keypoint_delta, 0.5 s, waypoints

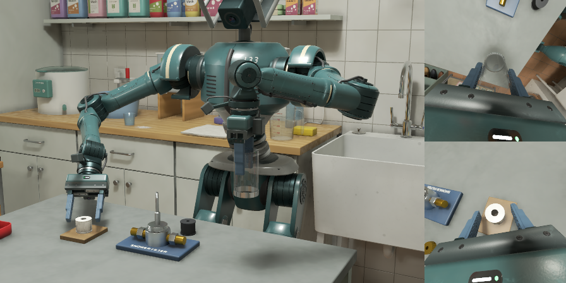R -340 478 1364, 2 67 -74, -100 -1 -3, 66. L 72 302 1203, 1 100 0, 34 0 94, 56. Base. Camera 528, 0 20 98, 100 0 0

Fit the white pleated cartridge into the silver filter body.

R501516491500500499500500499 L500499500497501491503501509 B500500500
